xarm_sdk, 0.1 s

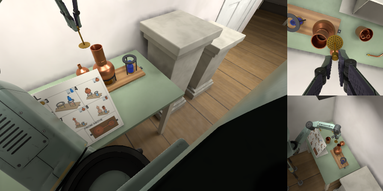R 760 -117 384, 17 6 -98, -25 97 2, 13. Base. Camera 216 -43 588, 48 -35 -81, -58 -81 0
arm.set_servo_cartesian([760.3, -117.2, 383.6, 179.0, 10.6, -165.9])
arm.set_gripper_position(90)
base.move(0.0, 0.0, 0.0)

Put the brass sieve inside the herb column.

arm.set_servo_cartesian([778.0, -153.1, 379.2, 179.3, 10.7, -174.6])
arm.set_gripper_position(0)
base.move(0.1, -0.1, 0.0)
